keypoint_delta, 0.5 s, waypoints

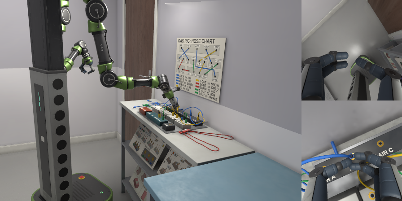R 194 435 1564, 52 85 5, 9 1 -100, 0, tips 0 -8 129, 12 12 132, -12 1 128. L -530 275 1968, -15 94 29, 95 23 -23, 16, tips 0 17 130, 12 -16 131, -12 -16 131. Base. Camera 1334, 1 24 97, 100 -3 0

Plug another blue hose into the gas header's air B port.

R500502499501499499501499499t500521482i500478486m500489492 L501500500495499500504501498t500500500i500499500m500500500 B500500500
